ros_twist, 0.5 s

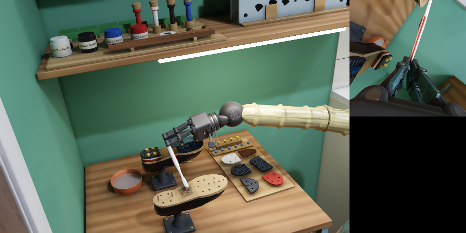R 710 275 216, 5 97 -22, -38 23 90, 6. Base. Camera -201 464 792, 86 -20 -46, -28 -96 -10

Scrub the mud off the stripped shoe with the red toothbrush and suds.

twist: {linear: {x: -0.062, y: -0.004, z: -0.022}, angular: {x: 0.00, y: 0.00, z: 0.00}}
gripper: {position: 0.000}
cmd_vel: {linear: {x: 0.000, y: 0.000}, angular: {z: 0.000}}
